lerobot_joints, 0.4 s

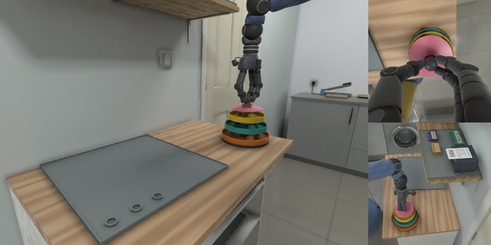R joints 139 44 -137 112 -69 27 -122, 704 -346 1032, 0 1 -100, 1 -100 -1, 23, tips 0 -23 176, 15 22 177, -15 23 177. Torso joints 594. Base. Camera 149 389 1167, 78 -57 -27, -59 -81 0
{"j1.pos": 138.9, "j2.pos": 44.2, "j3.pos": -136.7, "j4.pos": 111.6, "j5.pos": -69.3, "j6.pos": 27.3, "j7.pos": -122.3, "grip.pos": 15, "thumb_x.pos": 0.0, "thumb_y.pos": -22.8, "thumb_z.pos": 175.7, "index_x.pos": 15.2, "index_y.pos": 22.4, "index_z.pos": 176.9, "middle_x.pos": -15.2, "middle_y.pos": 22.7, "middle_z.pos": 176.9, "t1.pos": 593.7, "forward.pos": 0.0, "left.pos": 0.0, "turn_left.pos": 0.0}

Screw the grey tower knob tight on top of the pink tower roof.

{"j1.pos": 136.6, "j2.pos": 45.8, "j3.pos": -133.0, "j4.pos": 111.0, "j5.pos": -72.5, "j6.pos": 26.7, "j7.pos": -77.8, "grip.pos": 5, "thumb_x.pos": 0.0, "thumb_y.pos": -3.4, "thumb_z.pos": 167.8, "index_x.pos": 15.2, "index_y.pos": 10.1, "index_z.pos": 172.6, "middle_x.pos": -15.2, "middle_y.pos": 8.8, "middle_z.pos": 172.0, "t1.pos": 593.1, "forward.pos": 0.0, "left.pos": 0.0, "turn_left.pos": 0.0}
